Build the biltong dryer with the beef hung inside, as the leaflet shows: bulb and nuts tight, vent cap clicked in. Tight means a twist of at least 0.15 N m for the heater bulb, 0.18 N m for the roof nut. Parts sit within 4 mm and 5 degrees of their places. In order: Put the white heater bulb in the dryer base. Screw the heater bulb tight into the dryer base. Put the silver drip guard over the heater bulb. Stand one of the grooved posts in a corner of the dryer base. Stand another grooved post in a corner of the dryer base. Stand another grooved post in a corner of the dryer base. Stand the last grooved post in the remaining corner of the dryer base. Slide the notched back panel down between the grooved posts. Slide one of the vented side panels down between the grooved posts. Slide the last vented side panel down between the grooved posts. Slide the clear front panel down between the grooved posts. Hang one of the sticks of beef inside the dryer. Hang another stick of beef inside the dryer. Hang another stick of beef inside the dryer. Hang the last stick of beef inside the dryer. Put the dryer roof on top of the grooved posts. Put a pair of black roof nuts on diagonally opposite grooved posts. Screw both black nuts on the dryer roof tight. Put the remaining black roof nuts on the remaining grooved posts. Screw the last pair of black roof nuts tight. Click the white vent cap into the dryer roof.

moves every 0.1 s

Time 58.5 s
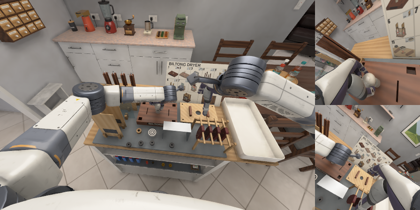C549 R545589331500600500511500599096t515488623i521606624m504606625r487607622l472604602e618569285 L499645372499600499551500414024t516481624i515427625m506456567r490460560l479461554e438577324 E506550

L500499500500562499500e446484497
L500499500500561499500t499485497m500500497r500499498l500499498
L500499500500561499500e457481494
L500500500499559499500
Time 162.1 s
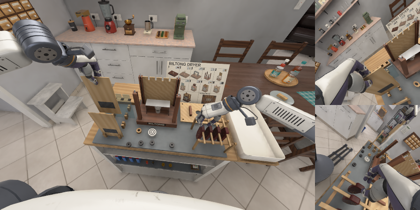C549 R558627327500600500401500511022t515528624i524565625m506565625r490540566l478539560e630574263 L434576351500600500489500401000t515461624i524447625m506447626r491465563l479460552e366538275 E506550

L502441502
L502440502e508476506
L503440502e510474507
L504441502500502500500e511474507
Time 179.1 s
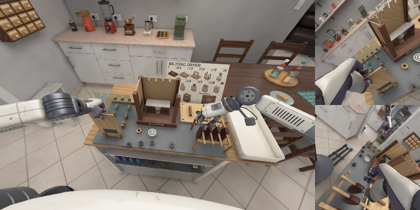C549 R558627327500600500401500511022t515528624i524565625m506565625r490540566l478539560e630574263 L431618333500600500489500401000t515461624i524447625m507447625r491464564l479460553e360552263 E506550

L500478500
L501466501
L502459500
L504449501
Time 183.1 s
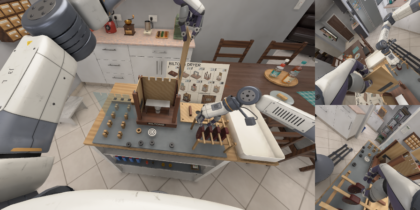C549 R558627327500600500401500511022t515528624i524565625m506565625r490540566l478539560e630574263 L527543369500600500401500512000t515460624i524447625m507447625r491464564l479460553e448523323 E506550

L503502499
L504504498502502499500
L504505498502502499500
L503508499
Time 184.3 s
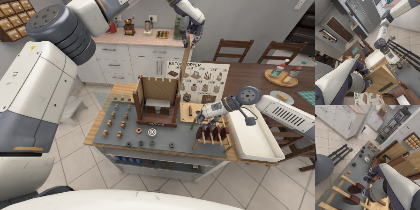C549 R558627327500600500401500511022t515528624i524565625m506565625r490540566l478539560e630574263 L528549368501600502401501514000t515460624i524447625m507447625r491464564l479460553e446527324 E506550

L500501501
L499503501
L499505501
L499505501
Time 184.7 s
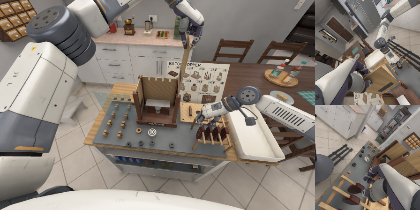C549 R558627327500600500401500511022t515528624i524565625m506565625r490540566l478539560e630574263 L528550368501600502401501514000t515460624i524447625m507447625r491464564l479460553e446527324 E506550

L500504500
hold
hold
hold
L499508500e496501501
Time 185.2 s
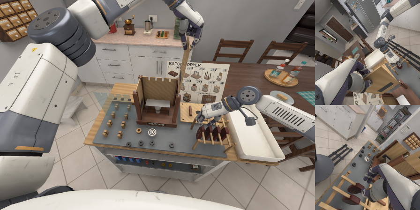C549 R558627327500600500401500511022t515528624i524565625m506565625r490540566l478539560e630574263 L528551368501600502401501514000t515460624i524447625m507447625r491464564l479460553e445528324 E506550

L499519500e492506502
L498534500
L498543500500500499500
L498549501
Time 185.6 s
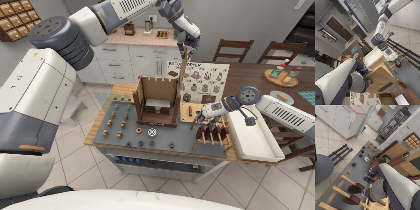C549 R558627327500600500401500511022t515528624i524565625m506565625r490540566l478539560e630574263 L528562368501600502401501514000t515460624i524447625m507447625r491464564l479460553e441533326 E506550

L498550501e485526503
L498551500500500499500e489525504
L498551500e489525502
L498551499500500499500e491527502
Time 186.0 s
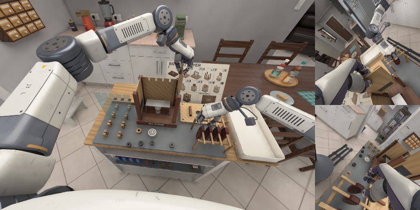C549 R558627327500600500401500511022t515528624i524565625m506565625r490540566l478539560e630574263 L527582369503600502401502514000t515460624i524447625m507447625r491464564l479460553e437543327 E506550

L498551500501500499500e492526501
L498548500
L498545500500500499500
L498535500
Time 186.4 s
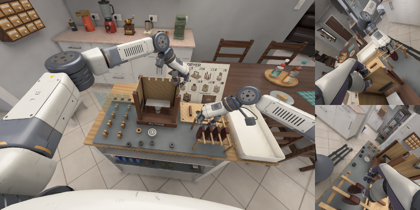C550 R558627327500600500401500511022t515528624i524565625m506565625r490540566l478539560e630574263 L526600368504600503401503514000t515460624i524447625m507447625r491464564l479460553e435553327 E506550

L499524500
L499511500
hold
L500500500
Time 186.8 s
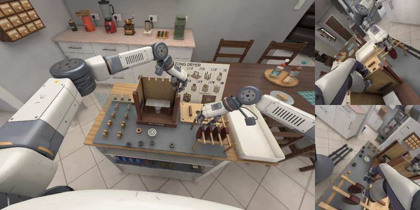C549 R558627327500600500401500511022t515528624i524565625m506565625r490540566l478539560e630574263 L526607369504600503401504514000t515460624i524447625m507447626r491464564l479460553e434557327 E506550

L500500500
hold
Lt501490496i499505498m499505497r500501501
Lt499500500i500501500m500501500r500500501
Lt500502500i500498500m500498500r500499500
Lt500504500i500496500m500496500r500499499
Lt500509500i501491500m500488500r500499500l500500502
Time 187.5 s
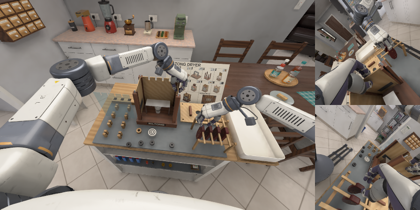C549 R558627327500600500401500511022t515528624i524565625m506565625r490540566l478539560e630574263 L526607369504600503401504514005t515464624i524444625m507444626r491464564l479460553e434557327 E506550

Lt500509500i500490500m500489499r500498500l500500503
Lt500506500i500494500m500493499l500500503
Lt500502500m500499500l500500503
L500495500r500499501
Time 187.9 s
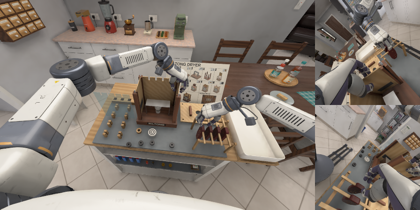C549 R558627327500600500401500511022t515528624i524565625m506565625r490540566l478539560e630574263 L526607369504600503401504514021t515471624i524436625m507435625r491462564l479460557e434557327 E506550

L500485500l500500502
L498470500500499500500r500499501e496481500
L495457499500497500500r499498501l500501502e492474499
L485457499500493500500e481475497
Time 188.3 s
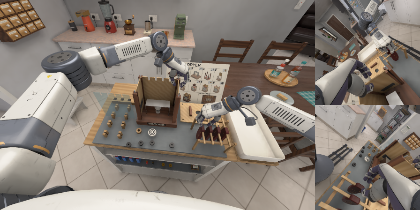C550 R558627327500600500401500511022t515528624i524565625m506565625r490540566l478539560e630574263 L525595368504600503401504512021t515472624i524436625m507435625r490461565l479461559e433551327 E506550

L473469499500487500500i500499501e468480494
L459485500499480500500e452483488
L450494500499475500500
L444498499498473500500
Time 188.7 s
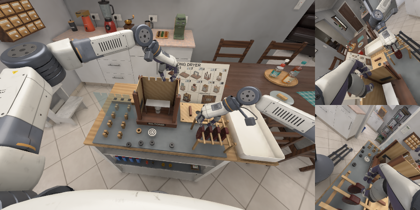C550 R558627327500600500401500511022t515528624i524565625m506565625r490540566l478539560e630574263 L509589368503600503401504484021t515471624i524435626m507435625r490460566l479461560e417544323 E506550

L442500499499471500500
L441500499499470500500e449485472
L442500499499470500500
L441499499498470500500
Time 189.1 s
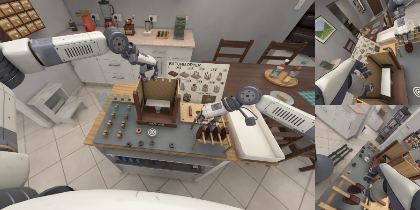C549 R558627327500600500401500511022t515528624i524565625m506565625r490540566l478539560e630574263 L487589368502600503415504448021t515471624i524435626m507435625r490460566l479461560e397539313 E506550

L441500499498470500500
L441500500498470501500
L440501500499470501500e469496469
L441500499499470501500
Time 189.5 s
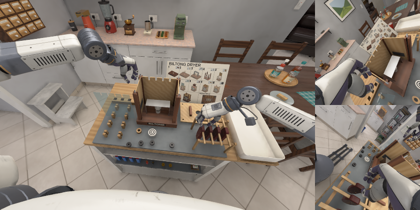C549 R558627327500600500401500511022t515528624i524565625m506565625r490540566l478539560e630574263 L463589368501600502442502418021t515471624i524435626m507435625r490460566l479461560e383538301 E506550

L442500499499470501500
L442501499498471501500
L443504500498471500500
L453514500499476500500
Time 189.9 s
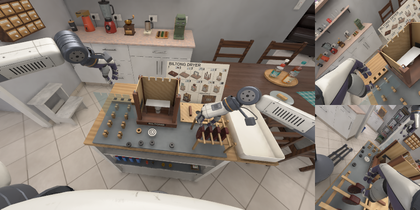C549 R558627327500600500401500511022t515528624i524565625m506565625r490540566l478539560e630574263 L441590368501600501477501403021t515471624i524435626m507435625r490460566l479461560e373540290 E506550

L467530500500483501500e491508488
L482537500499491501500
L494533500
L499521501
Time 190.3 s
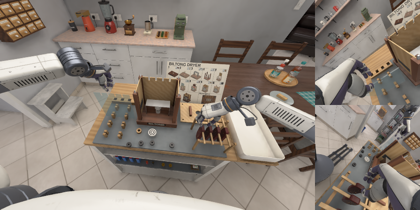C549 R558627327500600500401500511022t515528624i524565625m506565625r490540566l478539560e630574263 L435602368500600500489500401021t515471624i524435626m507435625r490460566l479461560e371544287 E506550

L501510500
hold
hold
hold
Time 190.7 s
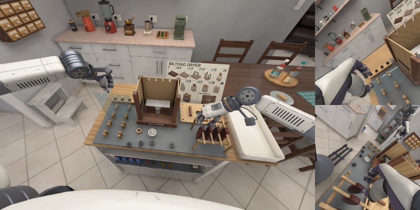C549 R558627327500600500401500511022t515528624i524565625m506565625r490540566l478539560e630574263 L435604368500600500489500401021t515471624i524435626m507435625r490460566l479461560e371544287 E506550

L500509500t500499500i500502500m500501500
L500518500t500495499i499504499m500503499l500500499
L500528500t500497500i500503500m500502500l501500500
L500530500501500500500t500494499i499504499m500503499l500500499
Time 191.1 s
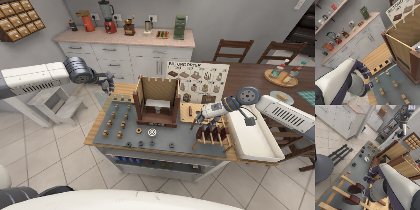C549 R558627327500600500401500511022t515528624i524565625m506565625r490540566l478539560e630574263 L435611368500600500489500401015t515468624i524438625m507438625r490460566l479461560e371546288 E506550

L500528499t500502500i500499500m499500500l501500500
L500521499t500501500i500499500
L500511500t500502501m500499501
hold
